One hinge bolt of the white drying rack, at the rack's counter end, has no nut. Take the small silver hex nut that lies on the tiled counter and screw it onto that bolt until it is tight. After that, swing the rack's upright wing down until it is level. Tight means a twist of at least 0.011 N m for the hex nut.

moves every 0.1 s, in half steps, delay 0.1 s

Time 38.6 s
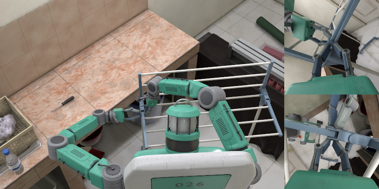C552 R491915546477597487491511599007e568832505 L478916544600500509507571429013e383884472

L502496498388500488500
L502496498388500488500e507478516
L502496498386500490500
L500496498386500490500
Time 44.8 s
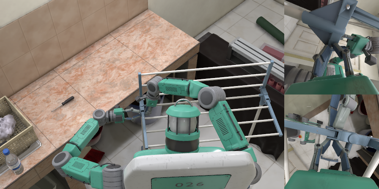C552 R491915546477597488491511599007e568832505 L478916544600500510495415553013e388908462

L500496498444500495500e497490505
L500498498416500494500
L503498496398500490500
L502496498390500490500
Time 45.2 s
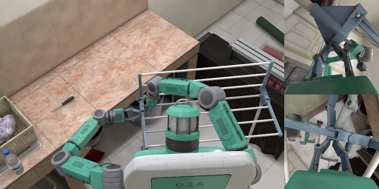C552 R491915546477597487491511599007e568832505 L478916544600500510492440580013e387905463

L502496498386500490500
L500496498386500490500e495476513
L503496496386500490500
L502496498386500490500
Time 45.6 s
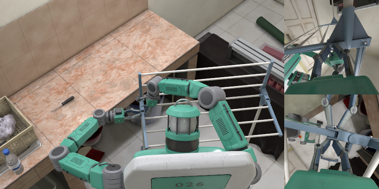C552 R491915546477597487491511599007e568832505 L478916544600500509491528596013e384897466

L502496498388500490500
L500498498388500490500
L500496498386500488500e501478515
L502496498386500488500
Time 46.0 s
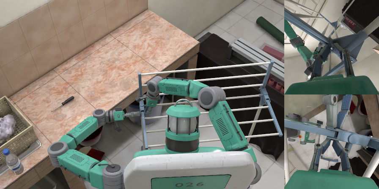C552 R491915546477597487491511599007e568832505 L478916544600500509495585553013e383892468

L502496498386500490500
L502496498386500490500e501474515
L502496498388500490500
L503498496388502490500
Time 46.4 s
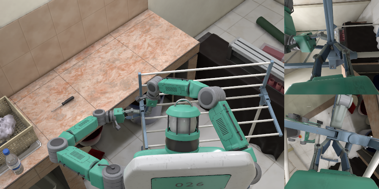C552 R491915546477597487491511599007e568832505 L478916544600500509503596473013e383886471

L502496498388502490500e505478515
L502496498386500490500
L502496498386500490500
L502496498386500490500
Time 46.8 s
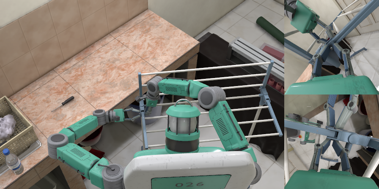C552 R491915546477597487491511599007e568832505 L478916544600500509508546412013e384881473

L502496498386500490500e506476513
L500496498388500490500
L501498496388500490500
L502496498388500490500
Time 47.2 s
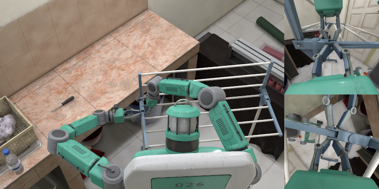C552 R491915546477597487491511599007e568832505 L478916544600500509509465407013e384875476

L504496499386500490500e511478516
L502496498386500490500
L501498496386500490500
L502496498386500490500
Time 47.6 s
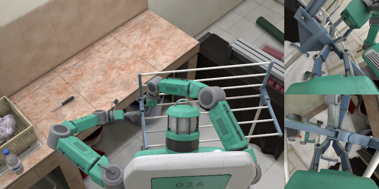C552 R491915546477597487491511599007e568832505 L478916544600500509503407462013e386869479

L504496499390500490500
L502496498406500492500e512480513
L502496498426500494500
L500496498458500496500
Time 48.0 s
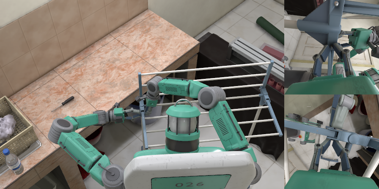C552 R491915546477597487491511599007e568832505 L478916544600500510497408538013e389863482

L502496498
hold
hold
L503496496500500500494
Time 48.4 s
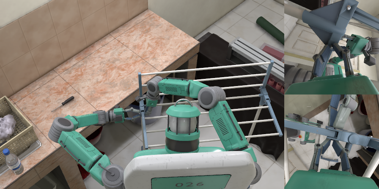C552 R491915546477597487491511599007e568832505 L478916544600500510495416554013e390862483

hold
hold
hold
hold
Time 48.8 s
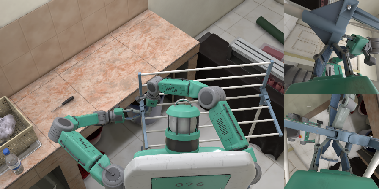C552 R491915546477597487491511599007e568832505 L478916544600500510495416555008e390862483

hold
L502498498516500503500
L502498498542500504500
L502498498570500506500
L502498498594500508500
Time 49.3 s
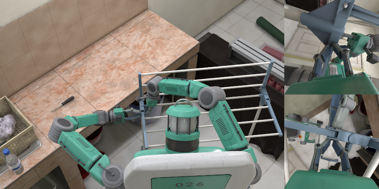C552 R491915546477597488491511599007e568832505 L478916544600500509496410543008e389862483

L502496498608498511500
L502496498614498510500e485536481
L502496498614500510500
L502496498614500510500
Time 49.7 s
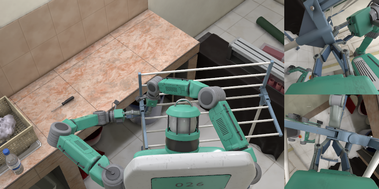C552 R491915546477597488491511599007e568832505 L478916544599500510503404471008e387868479

L503494496614500510500
L503496496614500510500e494536487
L503494496614500510500
L503494496614500510500
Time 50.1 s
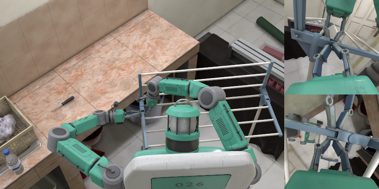C552 R491915546477597487491511599007e569832505 L478917544600500510508457410008e385874476

L503494496614500510500
L503494496614500510500
L503494496614500510500e498534487
L503494495614500510500
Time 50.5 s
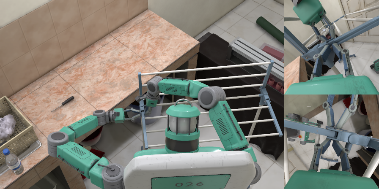C552 R491915546477597487491511599007e568832505 L478917544600500510509537408008e384880474

L503496495614500510500
L503496495614502510500
L503496495614502512500e504532491
L503496495614500512500
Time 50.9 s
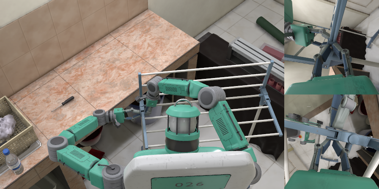C552 R491915546477597487491511599007e568832505 L478916544600500509503594465008e383886471

R502496498 L503498495614500510500
L503498495614502510500
L505498495614502510500
L505498495614500510500e506534489
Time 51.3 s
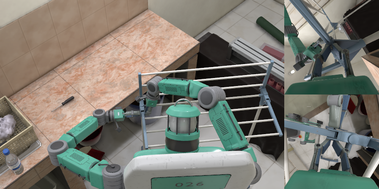C552 R491915546477597487491511599007e568832505 L478916544600500509495589545008e384891469

L505498497612500510500
L503498496612500512500e510538490
L505498497614500512500
L503498496614500510500
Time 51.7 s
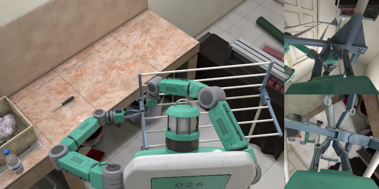C552 R491915546477597487491511599007e568832505 L478916544600500510491527596008e385898466

L503498496614500510500
L505498497614500510500
L504498499604500510500e516536493
L502498498586500509500
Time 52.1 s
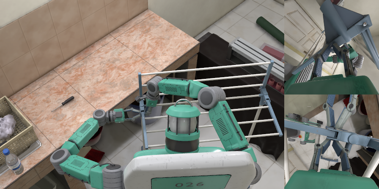C552 R491915546477597488491511599007e568832505 L478916544600500510492447584008e386904464

L502498498558500505505
L502496498528500503500
hold
hold
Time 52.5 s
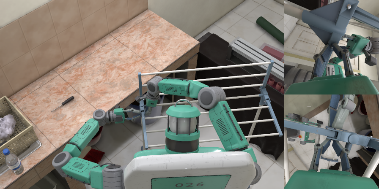C552 R491915546477597488491511599007e568832505 L478916544600500510495415553008e388908462

hold
hold
L502496498484500499500
L502498498458500496500
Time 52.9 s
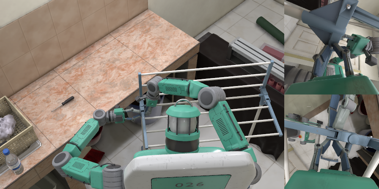C552 R491915546477597487491511599007e568832505 L479916544599500510495415553014e388908462

L502496498430500492500
L502498498406500492500e494480509
L502496498392500491500
L500496498388500490500
